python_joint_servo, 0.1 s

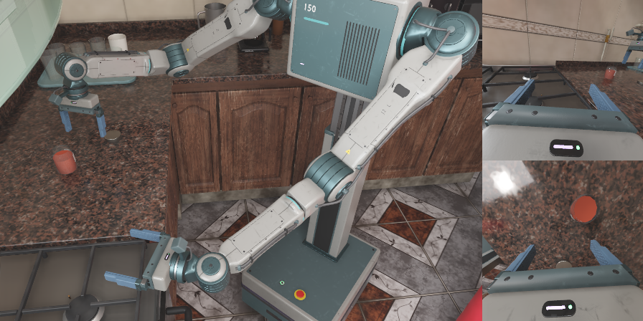R joints 23 50 80 50 -101 -32, 556 -612 117, 9 3 -100, 42 -91 0, 110. L joints 41 -16 37 86 -53 77, 777 -145 106, 42 -91 0, -91 -42 0, 110. Torso joints 875. Camera 1026 385 820, -60 -47 -64, -62 78 1
right.servo_j([0.397, 0.875, 1.399, 0.875, -1.770, -0.564])
right.gripper.move(0.110)
left.servo_j([0.717, -0.278, 0.654, 1.501, -0.922, 1.343])
left.gripper.move(0.110)
torso.move(0.875)

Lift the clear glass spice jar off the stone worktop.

right.servo_j([0.426, 0.857, 1.368, 0.849, -1.777, -0.585])
